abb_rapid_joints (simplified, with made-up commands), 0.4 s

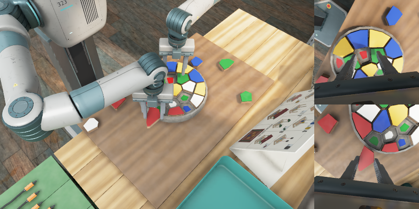R joints 91 23 -88 99 -89 92 -55, 594 -57 107, 0 0 -100, 75 66 0, 50. L joints 89 40 -87 123 91 -92 36, 498 160 91, 0 -1 -100, 73 69 -1, 66. Torso joints 676. Base. Camera 917 -363 879, -38 38 -84, 71 70 0
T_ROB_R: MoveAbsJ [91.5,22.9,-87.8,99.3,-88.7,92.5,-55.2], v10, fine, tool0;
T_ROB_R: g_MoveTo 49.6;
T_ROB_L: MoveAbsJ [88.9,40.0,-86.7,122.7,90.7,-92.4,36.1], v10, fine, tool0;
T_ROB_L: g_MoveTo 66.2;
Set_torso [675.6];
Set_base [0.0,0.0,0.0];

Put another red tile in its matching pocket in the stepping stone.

T_ROB_R: MoveAbsJ [91.4,16.9,-87.4,110.7,-88.0,92.4,-35.3], v300, fine, tool0;
T_ROB_R: g_MoveTo 39.7;
T_ROB_L: MoveAbsJ [88.3,51.8,-85.8,123.5,90.6,-92.9,47.0], v200, fine, tool0;
Set_base [0.0,0.2,0.0];
